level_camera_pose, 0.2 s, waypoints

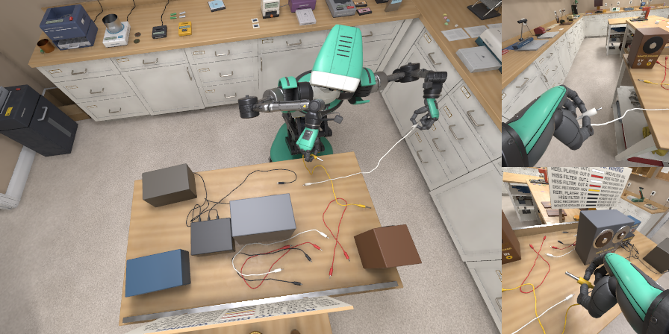R 224 873 449, 32 91 -26, -65 1 -76, 1, tips 18 35 106, 20 56 107, 7 45 62, -10 43 56, -22 42 50. L 737 931 632, -43 86 -27, -53 0 85, 0, tips 19 -36 106, 18 -58 108, 6 -45 62, -10 -43 56, -22 -42 51. Base. Camera 1110, -5 90 43, 100 5 0
R556718362532591474435501424001t500500500i500500500m500500500r500500500l500500500 L684733408457586473447500585000t500500500i500500500m500500500r500500500l500500500 B500500500

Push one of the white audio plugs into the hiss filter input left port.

R556719361532591474434501425000t502510495i501491495r501499500l501500500 L684733407457586474447499585000t502479484i505523482m500501501
